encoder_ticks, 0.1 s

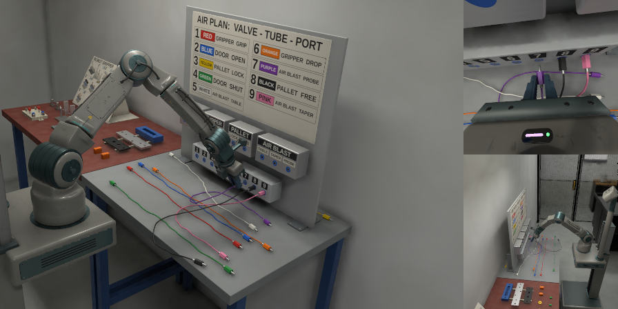R joints -16 49 -45 105 89 35 -84, 656 -151 943, 50 -2 -87, -4 -100 -1, 15. Torso joints 573. Base. Camera -425 -1118 1686, 67 62 -40, 70 -71 8
1866,2602,1531,3239,3064,2451,1096,15,573,0,0,2048

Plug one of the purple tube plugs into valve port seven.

1865,2610,1529,3223,3049,2450,1116,0,573,0,0,2048
